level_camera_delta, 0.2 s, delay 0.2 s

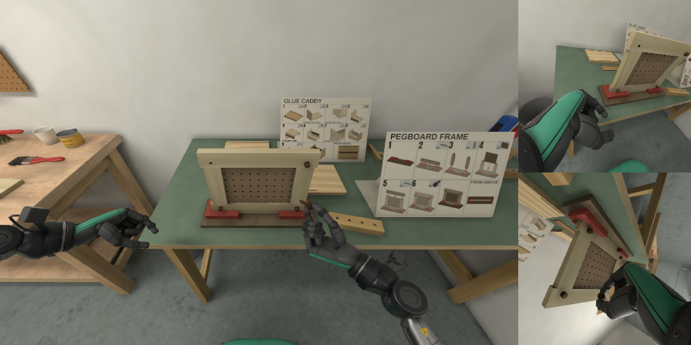R 130 361 275, -41 -55 73, -54 79 30, 4, tips 15 33 124, 16 59 125, 7 45 62, -10 43 56, -22 42 51. L -276 418 234, 75 66 -11, -6 -9 -99, 13, tips 15 -27 124, 15 -67 126, 7 -43 74, -10 -40 66, -22 -39 60. Base. Head 0 39. Camera 557, 0 66 75, 100 0 0

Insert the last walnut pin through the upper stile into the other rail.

R469490498483496532496t501507498i501493498m500500500r500500500l500500500 L500500500t500500500i500500500m500500500r500500500l500500500 B500500500 E500500
